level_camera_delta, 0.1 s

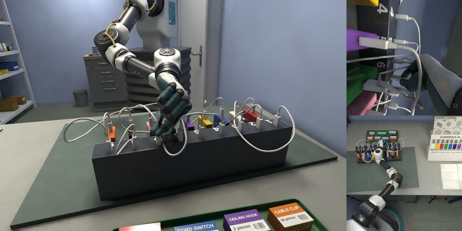R -36 191 380, -52 55 -65, 73 -12 -68, 0, tips 12 42 124, 16 53 126, 6 45 63, -10 43 56, -22 41 51. Base. Camera 347, -1 39 92, 100 2 0

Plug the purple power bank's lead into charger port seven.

R497517502503501499500t506527487i506469485m500500500r500500500l500500500 B500500500
